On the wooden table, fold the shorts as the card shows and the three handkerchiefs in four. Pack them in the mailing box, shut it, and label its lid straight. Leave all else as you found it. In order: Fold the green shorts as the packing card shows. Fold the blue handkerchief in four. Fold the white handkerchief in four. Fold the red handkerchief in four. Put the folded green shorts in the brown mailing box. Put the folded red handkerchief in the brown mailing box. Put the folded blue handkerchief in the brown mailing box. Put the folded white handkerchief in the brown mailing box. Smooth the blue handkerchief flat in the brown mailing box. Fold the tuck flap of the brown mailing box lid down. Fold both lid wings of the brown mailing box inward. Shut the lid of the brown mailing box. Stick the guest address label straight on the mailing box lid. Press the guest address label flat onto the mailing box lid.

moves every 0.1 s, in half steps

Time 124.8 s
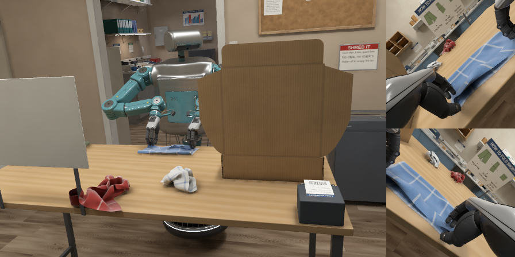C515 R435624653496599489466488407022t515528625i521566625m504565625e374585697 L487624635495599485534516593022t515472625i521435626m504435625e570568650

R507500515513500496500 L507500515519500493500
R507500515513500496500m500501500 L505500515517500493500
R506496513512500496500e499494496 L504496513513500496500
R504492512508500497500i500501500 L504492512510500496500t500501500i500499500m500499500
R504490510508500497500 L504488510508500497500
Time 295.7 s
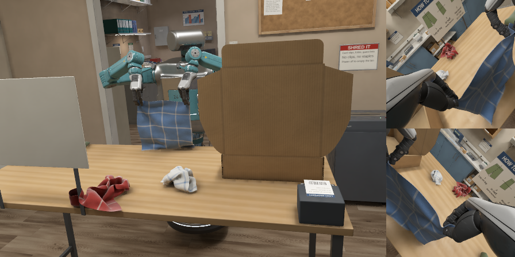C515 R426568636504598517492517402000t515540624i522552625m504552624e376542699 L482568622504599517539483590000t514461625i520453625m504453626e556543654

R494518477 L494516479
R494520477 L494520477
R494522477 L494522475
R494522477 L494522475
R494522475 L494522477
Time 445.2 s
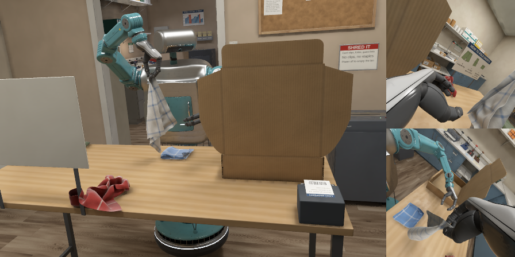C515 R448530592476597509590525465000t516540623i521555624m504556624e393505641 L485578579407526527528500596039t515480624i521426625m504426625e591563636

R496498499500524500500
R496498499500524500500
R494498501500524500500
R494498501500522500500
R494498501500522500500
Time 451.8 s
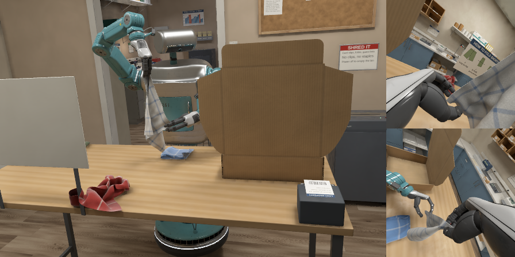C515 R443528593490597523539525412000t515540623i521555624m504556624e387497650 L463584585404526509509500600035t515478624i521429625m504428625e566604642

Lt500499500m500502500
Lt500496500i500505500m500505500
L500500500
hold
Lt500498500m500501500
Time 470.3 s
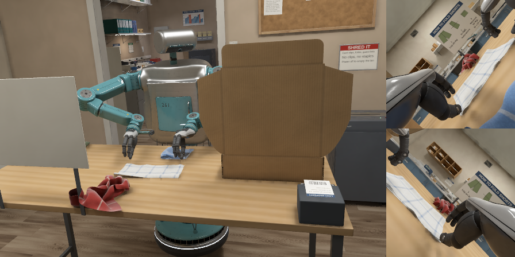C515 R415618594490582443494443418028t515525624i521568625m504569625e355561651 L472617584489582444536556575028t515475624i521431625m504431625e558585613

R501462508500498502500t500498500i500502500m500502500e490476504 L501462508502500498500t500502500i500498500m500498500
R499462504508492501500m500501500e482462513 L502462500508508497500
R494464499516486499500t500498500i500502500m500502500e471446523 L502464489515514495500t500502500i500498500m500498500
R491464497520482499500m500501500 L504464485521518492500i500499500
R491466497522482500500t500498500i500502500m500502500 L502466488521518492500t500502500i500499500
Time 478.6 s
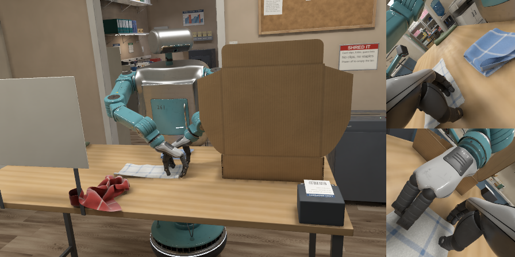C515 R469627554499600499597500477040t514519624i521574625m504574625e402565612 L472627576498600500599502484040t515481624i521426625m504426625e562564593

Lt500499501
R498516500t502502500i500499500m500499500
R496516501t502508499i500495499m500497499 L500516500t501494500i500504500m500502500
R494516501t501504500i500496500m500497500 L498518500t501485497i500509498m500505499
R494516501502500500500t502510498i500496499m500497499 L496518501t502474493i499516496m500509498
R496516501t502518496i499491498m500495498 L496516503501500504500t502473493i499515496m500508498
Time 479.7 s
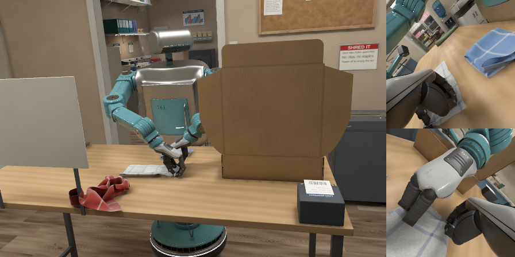C515 R467627554499600500597501477000t517545618i521559622m504561622e400565612 L470627576496600500599504484000t517456619i520443622m504440622e561565593

R492510501 L496510503500500502500
R490510502501500504500t500507498m501496500 L496510501t500499501i500504500
R490512502 L498512500502500502500
R490512502t499503499i500491498m500497500 L496512501t499500501i500502500m500501501
R490512500t500506498i500489497m500496499 L496510501500500502500t500496499i500503499m500501500
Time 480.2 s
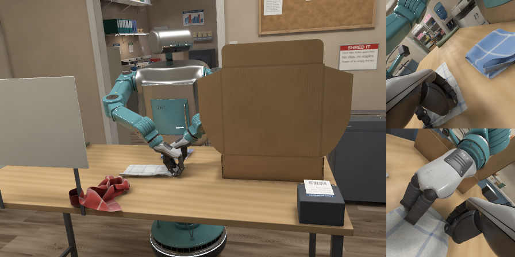C515 R467627555498600500597502477000t517546620i521560623m505559623e400564612 L469627577493600501599507484000t516458621i521445623m504443623e561566593

R488512500t500507498 L496510501500500502500
R488510502t501515493i499484494m500493497 L496510501501500504500t501488496i500507498m500504499
R488510502 L496508501501500504500t501486495i500509497
R490510502 Lt501485494i499510496m500504499
Rt500514494 L498508502502500502500t501486494i499510496m501504499
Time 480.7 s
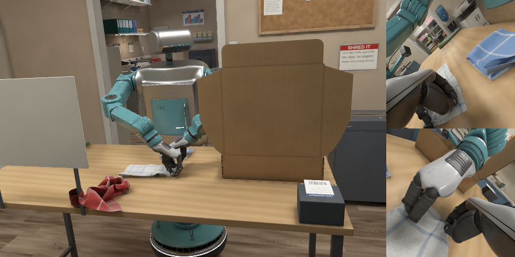C515 R466627555498600500597502477000t518546620i521559624m504557623e398564612 L468627577490600501598510484000t516458622i521446623m504445623e562567593

Ri499485495m501494498 Lt501489496i499509497m501503499
Rt500513495 Lt501491497i500507498
Rt500512495i499486495 Lt501493498i500506499m500501500
Rt499509497i499488496m500495499 Lt500495499i500504499
R492510501t499506498i499490497m500496499 L500508500500500502500
Rt499505498i499491497 L498508500501500504500
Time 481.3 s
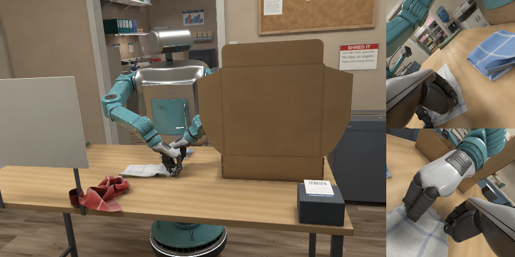C515 R465627555498600500597502477000t518545621i522559625m504557625e398564612 L468627577489599502598511484000t516458622i521446624m504445624e562567593

R490510502t499504499 L498508500501500508500
R490508500i499492498m500497499 L498506500502500510500t500495499
Rt499503499
Ri499493498m500498499
Lm500502500
Rt499504499
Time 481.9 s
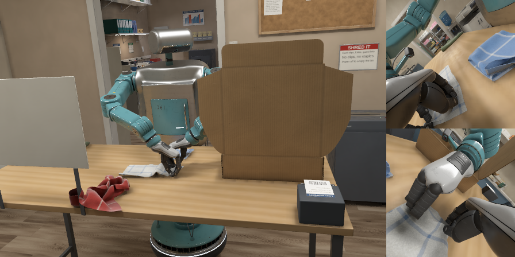C515 R464627555498600500597502477000t518543622i521558625m504556624e397564612 L468627577484599502597516484000t516458623i521445624m504445624e563568595

hold
Rt499504499 L498508500
Li500505498
Lm500502499
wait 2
R494498501 L498496500
R492486501 L496486503
R494476501 L494476501
R494472501 L496472501e499482494
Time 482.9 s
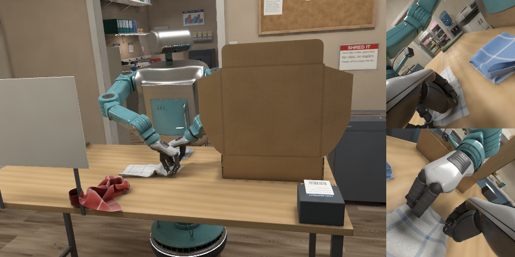C515 R463624555497600500597503477000t517543622i521557625m504556624e395563611 L467624577484599502597516484000t516458623i522445624m504445625e563567594

R494474501 L494474501
R490474502 L490476502
R488474502 L486476502
R488476502e487480496 L488476502
R494486501 L492486503
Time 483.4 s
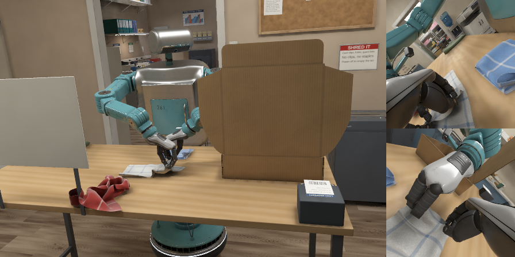C515 R461617556497600500597503477000t517543622i521557625m504556624e392558611 L464617577484599502597516485000t516458623i522445624m504445625e562564593

hold
L500500500
hold
hold
R504514499 L506512499
R510526498 L512522498
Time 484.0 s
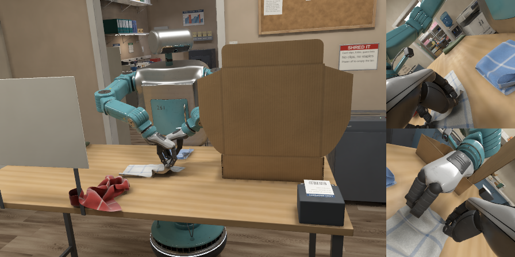C515 R461618556497600500597503477000t517543622i521557625m504556624e392558611 L465618577484599502597516484000t516458623i522445624m504445625e562564593

R512532498 L514528498500500502500
R512530498 L512528500
R508520499 L510530500
L510530498t500495498i499505499
L510518498499500494500t500498499i499502499m500500499
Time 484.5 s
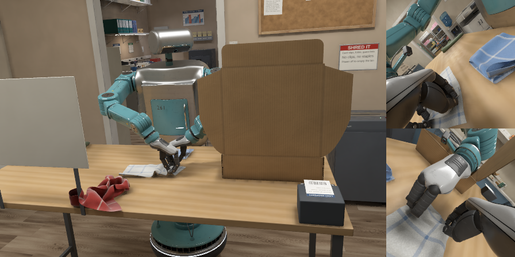C515 R463623555497600501597503477000t517542622i521557625m504556624e395562611 L468626577483599502597517484000t516458623i521445625m504445625e564567595

L512502498498500490500t499503500i500499500m500498500
L512494498498500488500t499512501i500490501m500490501
L514496498498500486500t500508502i500495501m500495501
L513500496498500488500t500511502i500491501m500492501
L512502498498500490500t500511500i500490500m500490500
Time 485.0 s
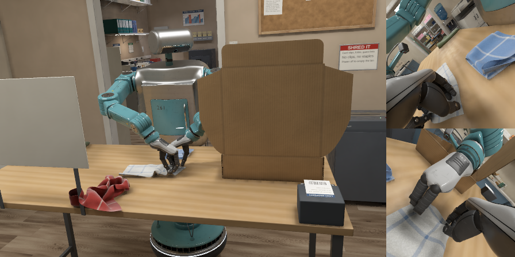C515 R463623555497600500597503477000t517542622i521557625m504556624e395562611 L471625577493600501598507484015t515468625i521438625m504438625e564565594

L508502499t500513500i500487500m500488500
Lm500491500
Li500495500
Lt500502500
hold
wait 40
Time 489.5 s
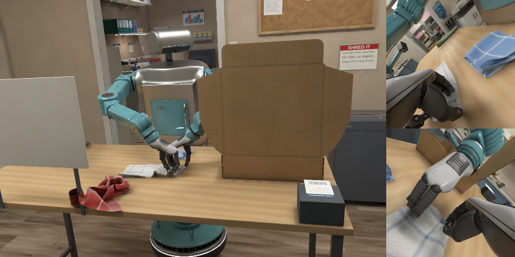C515 R463623555497600500597503477000t517542622i521557625m504556624e395562611 L472625576495600500599505484040t515481625i521426625m504426625e564564594

L501500494
L502500488e495494495
L501500484
L499500484
hold
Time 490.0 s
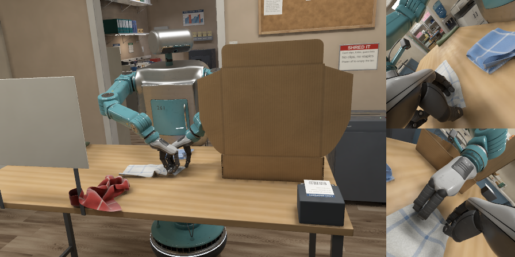C515 R463623555497600500597503477000t517542622i521557625m504556624e395562611 L473625573495600500599505484040t515481625i521426625m504426625e563564593

hold
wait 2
L500504500
L500508500
L500510500
L500510500
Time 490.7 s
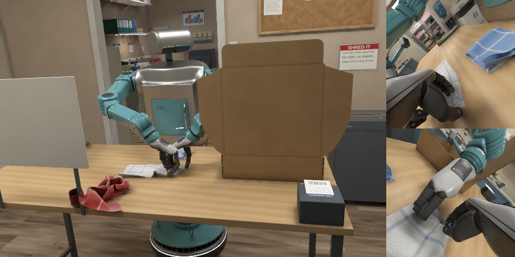C515 R463623555497600500597503477000t517542622i521557625m504556624e395562611 L472626573495600500599505484040t515481624i521426625m504426625e563564593

L500514500
L500518500
hold
hold
Lt499497500i500502500m500501500
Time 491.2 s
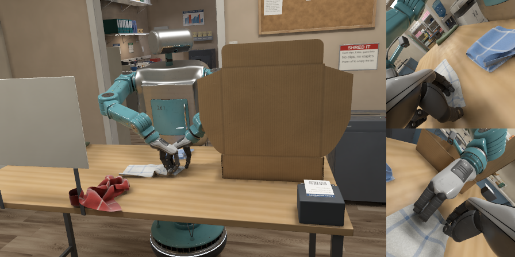C515 R463623556497600500597503477000t517542622i521557625m504556624e395562611 L472626573496600500599504484040t516481624i521426625m504426625e562564592

L498518502503502504500t499495499i500504499m500502499
Lt500485497i500510498m500505498
L496518503t501480496i500511497m500506498
L494516503501500506500t502471493i499514496m500508498
L492516503t502475493i499511497m500507499
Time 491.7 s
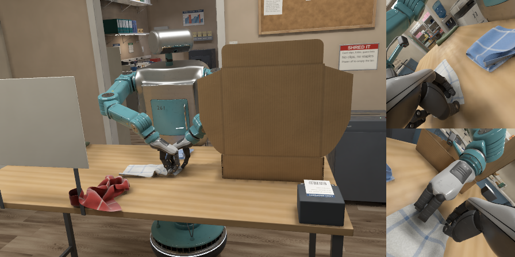C515 R463623555497600500597503477000t517542622i521557625m504556624e395562611 L471627573495600500599505484010t517462620i521440622m504434623e562565592

L494512503501500506500t501481494i499510498m500508499
L498508502t501486495i500510498m500507499
L500508500503500504500m500506500
L498508502503500504500t502488496m500505500
L498508502501500504500t502490497i500508498
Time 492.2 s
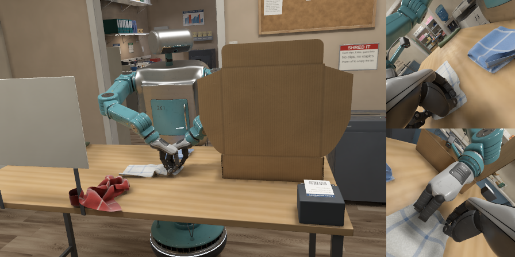C515 R463623555497600500597503477000t517542622i521557625m504556624e395562611 L470627573491600501598510484000t515458620i521443622m504442623e562566593

Lt501495499i500505500m500502501
L500510502500500502500t501499501i500503501m500500501
L500510502t500501501i500501501
Lt500502502m500499501
Lt500504502i500499501
Lt500505502
Li500499501
L504506501t500506502i500497501m500499501
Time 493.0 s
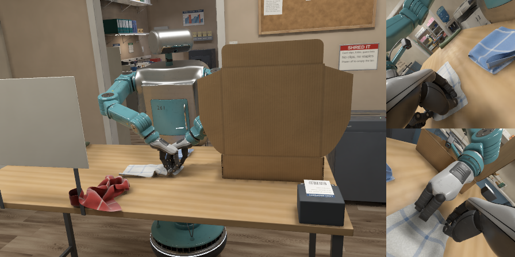C515 R463623555497600500597503477000t517542622i521557625m504556624e395562611 L470627573489599501598511484001t515459622i521444624m504442624e562567593

L508494501t500511502i500493501m500495501
R502496500 L510482500t500512503i500492501m500494501
R504486499 L512472498t500516501i500488500m500488500
R506476499 L518472497500500502500t500514501i500487500m500488500
R508472501 L526480498501500508500i500490500m500490500
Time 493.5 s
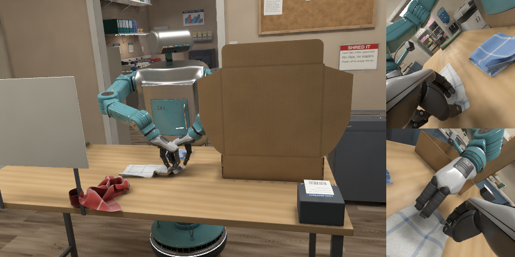C515 R464620555497600500597503477000t517542622i521557625m504556624e395560611 L473622573489599501598511484029t515475624i521431625m504431625e565564595

R511472502 L534488498502500512500m500495500
R511472502 L536490498502500512500
R508470501 L534490498504500512500
R508470501 L532490499504500512500
R506478501 L526492498502500510500
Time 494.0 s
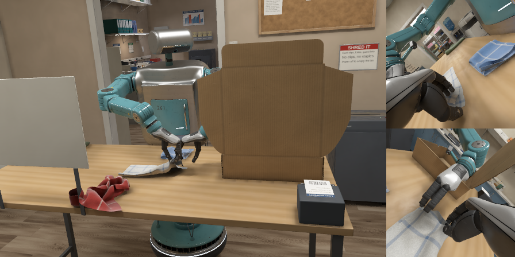C515 R466612556497600500597503477000t517542622i521557625m504556624e396556610 L482619573477597504596523484040t515480625i521426625m504426625e573564602

Re504486497 L514496500
hold
R500500500
hold
hold
hold
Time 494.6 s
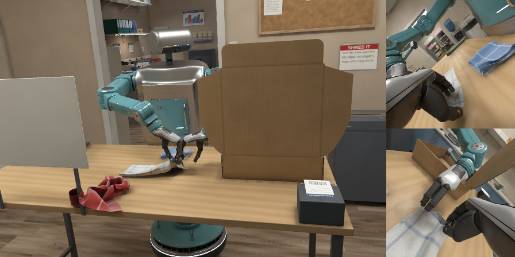C515 R467611556497600500597503477000t517542622i521557625m504556624e396554610 L483618573476597504596524484040t515480625i521426625m504426625e575564603

R490492502 L504496501500496500500
R480482503 L509494503500490500500
R476478504 L509492503500488500500
R476478504 L509492503500488500500
R476478504 L509490503500488500500
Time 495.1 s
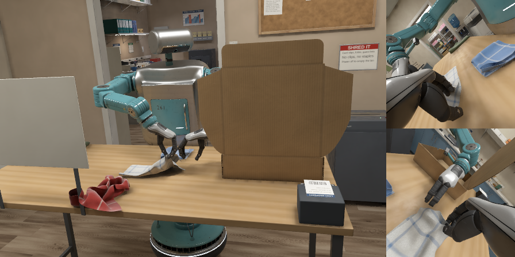C515 R462607556497600500597503477000t517542622i521557625m504556624e391552611 L485617573476597502597524492040t515480625i521426625m504426625e578562606

R476478504 L509490505500488500500
R476478504 L511492502500488500500
R478480504 L510492500500490500500
R486488502 L506494501500494500500
hold
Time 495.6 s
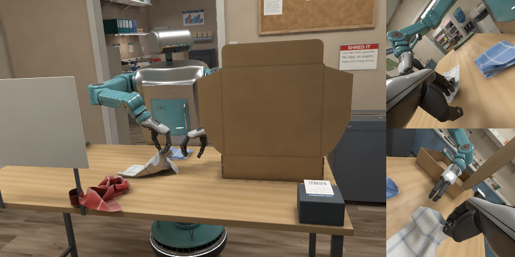C515 R456602557497600500597503477000t517542622i521557625m504556624e385550612 L487614574476597500597524501040t515480625i521426625m504426625e581560609

hold
hold
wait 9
L497500507499492508500
L496500513497484517500
L497500517497482521500
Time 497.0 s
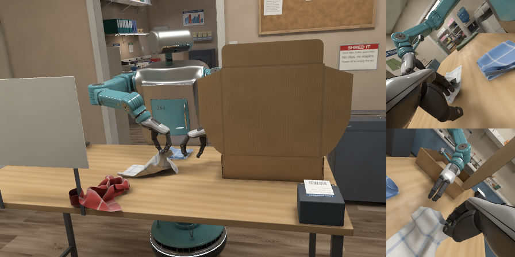C515 R457602557497600500597503477000t517542622i521557625m504556624e385550612 L486614575472596498596528505040t515480625i521426625m504426625e583560612

L495500517497482521500
L493500517497482521500
L493500517498482523500
L495500517496480523500
L494500515497482519500
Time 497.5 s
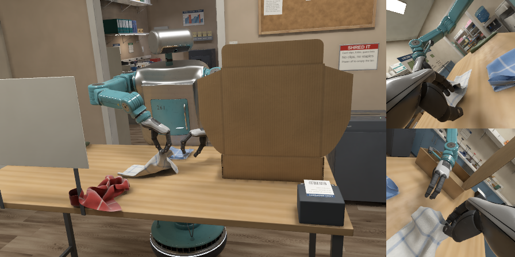C515 R457602557497600500597503477000t517542622i521557625m504556624e385550612 L484614579453587488585549521040t515480625i521426625m504426625e587560619

L496502511498488511500
L499502504499496504500
hold
L500500500
hold
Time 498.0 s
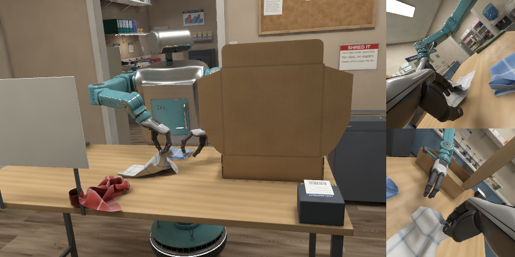C515 R457602557497600500597503477000t517542622i521557625m504556624e385550612 L483614580449585484581553524040t515480625i521426625m504426625e588561621

L493498497
L485496492
L476494490
L476492490
L476492490e479474459
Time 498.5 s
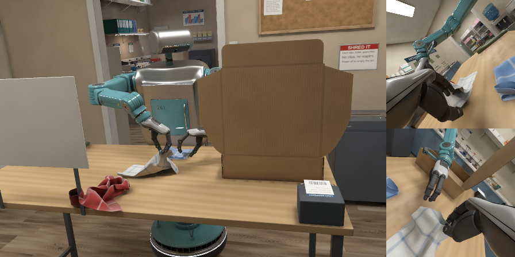C515 R457602557497600500597503477000t517542622i521557625m504556624e385550612 L479613578449585485581553524040t515480625i521426625m504426625e585559615

L476492490e477470459
L478496487e478474463
L478502489e476482465
L478506491e477490469
L478508491e477492471
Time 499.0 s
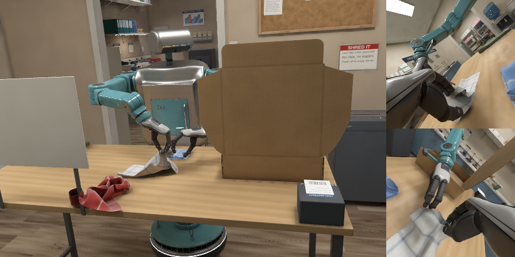C515 R457602557497600500597503477000t517542622i521557625m504556624e386550612 L473612576449585485581553524040t515480625i521426625m504426625e579553606

L476508492
L476506492
L483506495
L491502497
hold
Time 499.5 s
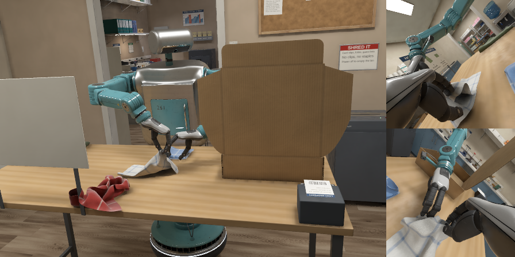C515 R457602557497600500597503477000t517542622i521557625m504556624e385550612 L468614574450585485581553524040t515480625i521426625m504426625e574552600

hold
hold
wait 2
L507500503497492507500t500503500i500497500m500497500
L513498506496484513500t500502500i500498500m500498500
L515498508494482515500t500505500i500495500m500495500
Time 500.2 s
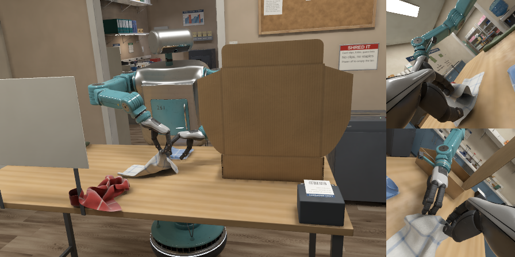C515 R457602557497600500597503477000t517542622i521557625m504556624e385550612 L469614575447582480577557528043t515482625i521424625m504424625e576554602

L513498508494482515500t500502500i500499500m500499500
L513500506494480513500t500506500i500495500m500495500
L513498506494482513500i500496500m500496500
L509500505495490509500
hold
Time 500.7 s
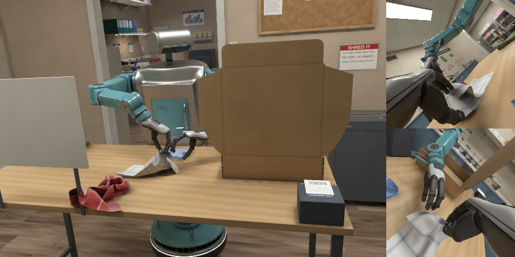C515 R457602557497600500597503477000t517542622i521557625m504556624e385550612 L472613576441574468565567535055t515488625i521418625m504418625e579558606

hold
hold
L500500500
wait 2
L515496504503506493500t500497500i500501500m500501500
L530492507506514487500t500491499i500505500m500503500
L536490510507518483500t500496500m500505500
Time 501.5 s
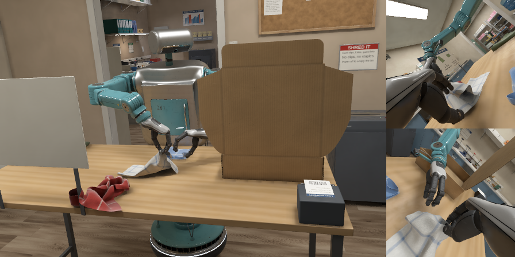C515 R457602557497600500597503477000t517542622i521557625m504556624e385550612 L475612577443578472570563534052t515486625i521419625m504419625e582556609

L534490511507520483500t500492499i500506500m500503500
R502502498 L527494506508516487500t500501500i500502500m500502500
R503504495 L524502496506510487500t500495500i500503500m500502500e514508524
R505506495 L521504494504508487500t500501500i500501500e512518524
R505508495 L525500494502512488500t500501500i500500501
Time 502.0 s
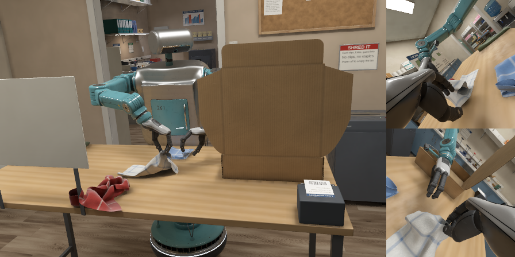C515 R457603556497600500597503477000t517542622i521557625m504556624e387550612 L484612578453587484583550526041t515480624i521425625m504424625e587555617

R507508495 L528498495504514487500t500502500i500500501m500502500
R507510493 L527498493504514485500i500501500m500501500
R507508493 L527498493504514485500t500499500m500502500
R507508493 L529500493504514485500m500501500
R507510493 L529500493504514485500
